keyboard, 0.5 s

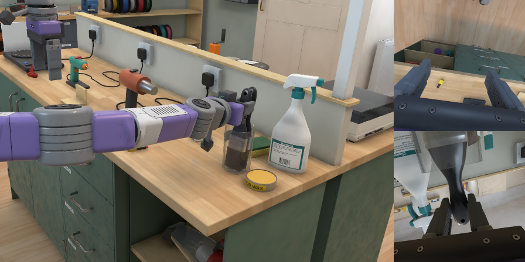R 140 354 1013, 55 13 82, -83 -1 56, 30. L -353 286 1003, 0 100 0, -63 0 78, 94. Camera 539, 2 39 92, 100 -6 0

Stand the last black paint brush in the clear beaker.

R> a2 s3 z16
